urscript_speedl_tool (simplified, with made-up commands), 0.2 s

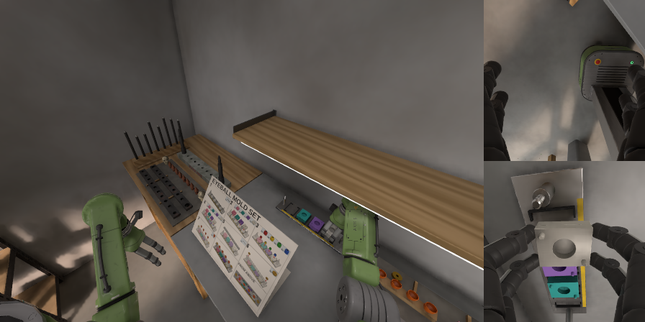R 388 670 408, -2 99 10, -78 5 -63, 53, tips 18 -35 147, 18 34 147, -18 34 146, -18 -35 147. L -354 610 276, 0 100 0, 100 0 -7, 126, tips 18 74 147, 18 -74 147, -18 -74 147, -18 74 147. Base. Camera 747, 0 59 81, 100 0 0

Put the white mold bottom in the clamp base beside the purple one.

right: speedl(in_tool([-0.008, -0.057, 0.029, 0.01, -0.01, -0.28]), a=5)
right: rq_move(178)
right: set_thumb([0.000, 0.000, 0.000])
right: set_index([0.000, 0.000, 0.000])
right: set_middle([0.000, 0.000, 0.000])
right: set_ring([0.000, 0.000, 0.000])
left: speedl(in_tool([0.000, 0.000, 0.000, 0.00, 0.00, 0.00]), a=5)
left: rq_move(0)
left: set_thumb([0.000, 0.000, 0.000])
left: set_index([0.000, 0.000, 0.000])
left: set_middle([0.000, 0.000, 0.000])
left: set_ring([0.000, 0.000, 0.000])
set_base([0.000, 0.000, 0.00])
